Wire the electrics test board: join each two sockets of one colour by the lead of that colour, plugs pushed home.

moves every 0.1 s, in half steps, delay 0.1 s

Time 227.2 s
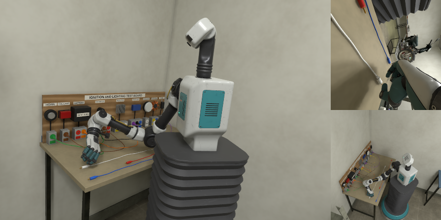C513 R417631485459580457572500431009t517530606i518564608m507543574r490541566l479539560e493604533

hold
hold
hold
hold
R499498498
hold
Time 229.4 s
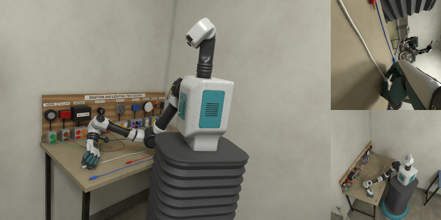C513 R417638486459580457573500431002t517534605i519558607m507544571r490541563l479539557e494605532

R490468522503506501500t501509496m500500497
R477450541503512503500t501508497i501492497m500500497r500500497l500500498
R465444563503518503500t500505498i500495498m500500497l500500498
R459446578503520503500t500503498i500496498m500500497r500501497l500500498
R457452585503522503500i501496498m500500497l500501498
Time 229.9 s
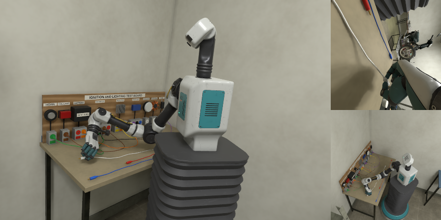C513 R410627499453581464564503423002t517534606i518558608m507544566r490541559l479539553e491600544

R458460580505522503500m500500497
R461466571505520503500m500501498r499501499
R474474550503514501500
R489486524m500501499r499501499l500501499
hold
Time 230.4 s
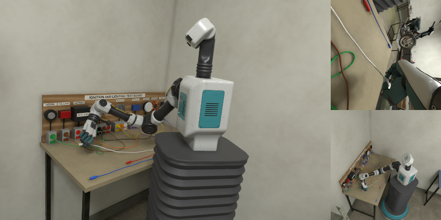C513 R402621514448581473553505415002t517534606i519558608m507545563r490542557l478541552e488592556

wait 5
R503498497
hold
hold
hold
B498498497
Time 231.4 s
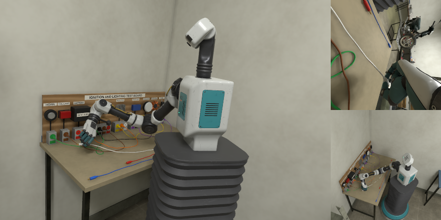C513 R402621514448581473553506415002t517534606i519558608m507545563r490542556l478541551e488592556

R502496499 B494494487
B487488473
B480482460
B474477450
B470474442
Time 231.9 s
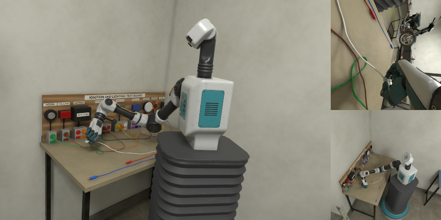C513 R410621533446581478545506411002t517534606i519558608m507545563r490542556l478541551e504592571

B468472437
B468472436
B470473440
B473476446
B477480455
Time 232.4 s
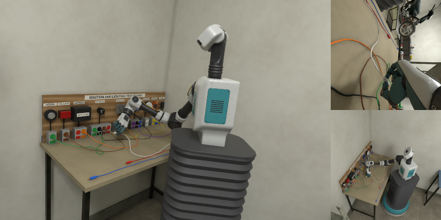C513 R441621579442581490524505403002t517534606i519558608m507545563r490542556l478541551e539592593

B484486468
B491492481
hold
hold
hold
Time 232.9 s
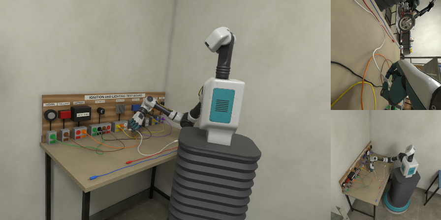C513 R455621593441581495516506401002t517534606i519558608m507545563r490542556l478541551e550592598

hold
hold
hold
hold
Rt501503499i501495497
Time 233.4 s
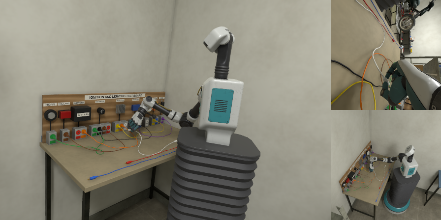C513 R454621593441581495516505401002t517534606i519558608m507545563r490542556l478541551e550592598

hold
hold
R499496508496508498500
R498494520492518499500
R497494531486526499500
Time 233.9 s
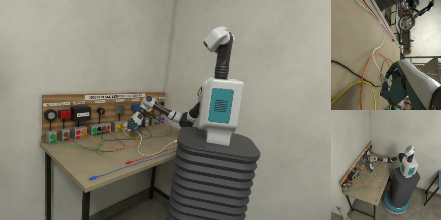C513 R454621594442581495513504401002t518534606i519558607m507545563r490542556l478541551e551591600

R495494535483530498500
R492494538483532498500
R494494539483532501500
R494496539484532503500
R494496539484534503500
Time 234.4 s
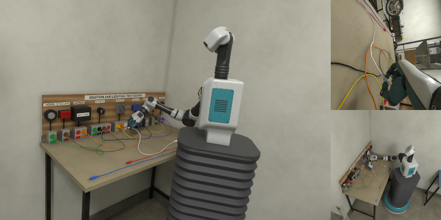C513 R452620604442581499486489402002t518534606i519558607m507545563r490542556l478541551e556587606

R492498538483534504500
R494498539483534504500
R492498540484532506500
R491500542485532507500
R489504543484532508500
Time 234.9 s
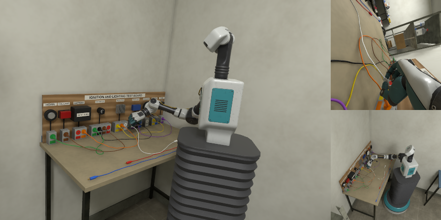C513 R449621615440580504459474413002t518534606i519558607m507545563r490542556l478541551e562584609

R489506543484532508500
R488510542486532509500
R485512538489528509500
R484518531491522508500r500501499
R485518526495514507500
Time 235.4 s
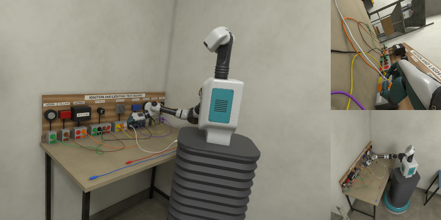C513 R446623626436576511442461429002t518534606i519558607m507545563r490542556l478541551e563585609

R490512513
hold
R500496497500502500500
hold
hold
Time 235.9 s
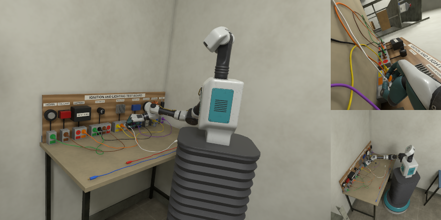C513 R444626630435575513438458434002t518534606i519558607m507545563r490543556l478541551e560586608

hold
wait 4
R497494500
R493492504
R491494505
R494496505
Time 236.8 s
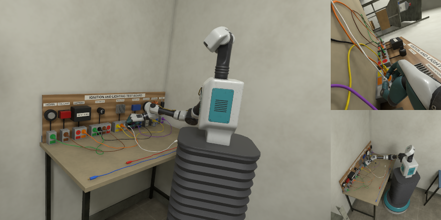C513 R443626631435575513438458434002t518534606i519558607m507545563r490543556l478541551e558586607

R494496505
R494494505
R497496503
hold
Rt499504498
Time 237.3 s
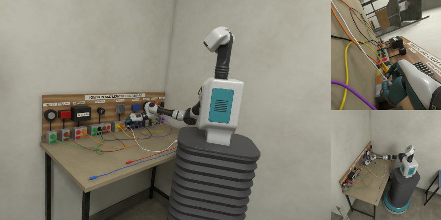C513 R442626632435575513438458434002t518534606i519557607m507545563r490543556l478541551e556586607

Rt500506498i501494497
Rt500507497i501493496
R500496500501500502500t500512494i502488493m500500501r500500501l500500501
R498496504503500503500t502520488i504482487
R498496507505498503500t502523486i505480485
R496494508507494505500t502524485i505479485l501500500
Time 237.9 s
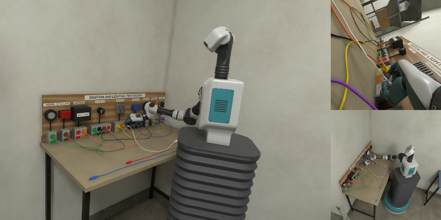C513 R441626632434574514439458433002t519534606i519557607m507545564r490543557l478541552e556586607

R495496507504492505500m500500499r500500499
R497494505503496503500l500501499
hold
R498496504
hold
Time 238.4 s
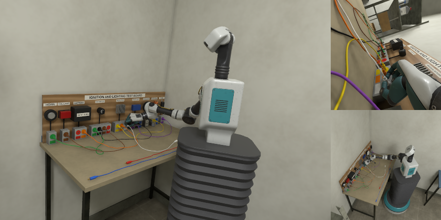C513 R441626633432572513442458430002t520535607i519558607m507545563r490543556l478542551e554585607

hold
R496498508501496502500
R495498512504490505500
R493498514505488503500
R492498512505488503500
